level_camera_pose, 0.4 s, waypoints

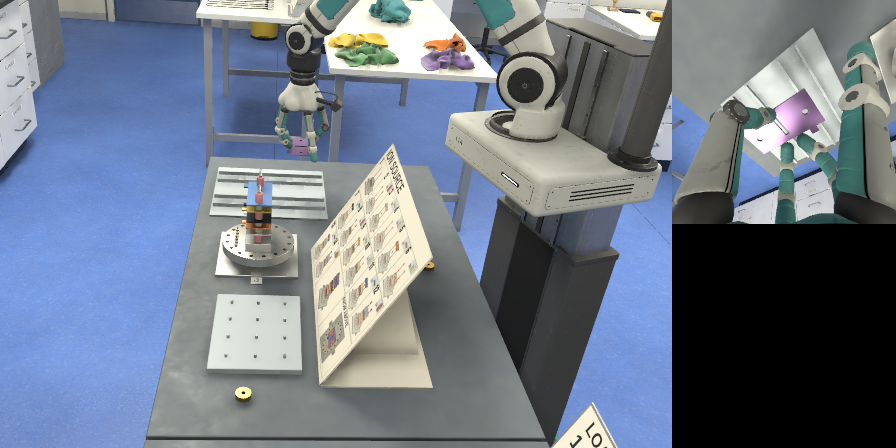R -38 642 1498, 0 100 0, -100 0 -6, 38, tips 0 -29 146, 100 -33 140, 12 23 145, -11 23 146, -90 -29 145. Base. Camera 793, 4 50 87, 100 -8 0
R490661625500600500400500494038t500500500i500500500m500500500r500500500l500500500 B500500500

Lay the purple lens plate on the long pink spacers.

R481645587500600500400500494023t500515493i501500500m496488495r505486494
